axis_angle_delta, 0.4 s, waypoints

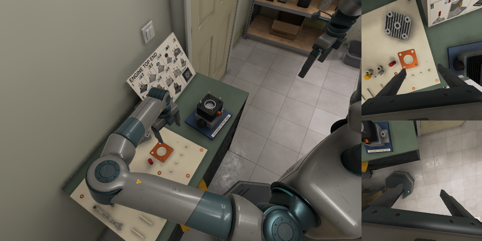R 354 -400 328, 0 0 -100, 0 -100 0, 128. L 586 222 146, -4 -2 -100, 17 -99 1, 108. Base. Camera 168 412 988, 44 -27 -86, -62 -78 -6

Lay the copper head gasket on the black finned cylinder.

right position: 0.0 0.0 0.0
left position: -2.1 6.3 -6.3; rotation: 0.00 0.17 0.99 5.6
base: 0.0 0.0 0.0
